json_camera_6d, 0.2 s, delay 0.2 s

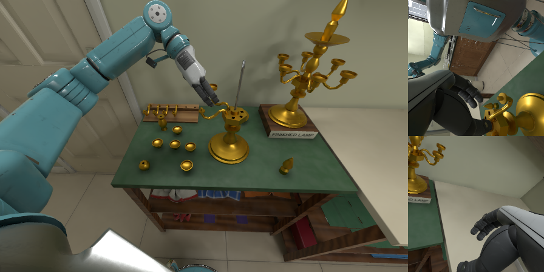R 452 63 210, -9 62 78, 76 -47 45, 52, tips 15 13 124, 24 80 125, 6 80 125. L 16 -116 449, 52 47 71, -36 -63 69, 32, tips 15 -23 125, 24 -71 126, 7 -71 126. Base. Camera 489, 0 -69 -72
{"right": {"position": [0.452, 0.063, 0.210], "rotation": [-0.644, -0.635, 0.426, 0.760, -0.467, 0.453], "gripper": 0.052, "thumb": [0.015, 0.013, 0.124], "index": [0.024, 0.080, 0.125], "middle": [0.006, 0.080, 0.125]}, "left": {"position": [0.016, -0.116, 0.449], "rotation": [-0.773, 0.613, 0.163, -0.358, -0.634, 0.686], "gripper": 0.032, "thumb": [0.015, -0.023, 0.125], "index": [0.024, -0.071, 0.126], "middle": [0.007, -0.071, 0.126]}, "base": [0.000, 0.000, 0.000]}

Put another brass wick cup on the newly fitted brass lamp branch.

{"right": {"position": [0.452, 0.063, 0.209], "rotation": [-0.644, -0.635, 0.426, 0.760, -0.467, 0.452], "gripper": 0.052, "thumb": [0.015, 0.013, 0.124], "index": [0.024, 0.081, 0.125], "middle": [0.006, 0.080, 0.125]}, "left": {"position": [-0.006, -0.128, 0.440], "rotation": [-0.692, 0.718, -0.074, -0.612, -0.528, 0.589], "gripper": 0.060, "thumb": [0.015, -0.009, 0.125], "index": [0.024, -0.085, 0.126], "middle": [0.007, -0.085, 0.126]}, "base": [0.000, 0.000, 0.000]}
